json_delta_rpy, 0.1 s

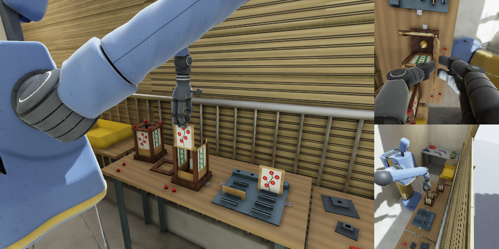R 555 -118 314, -5 0 -100, -97 -24 5, 0, tips 0 -12 176, 15 10 178, -15 10 178. Base. Camera -55 -762 595, 67 68 -31, 70 -71 -4

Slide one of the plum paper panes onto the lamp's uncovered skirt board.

{"arm": {"position": {"x": 0.1, "y": -0.2, "z": -1.2}}}
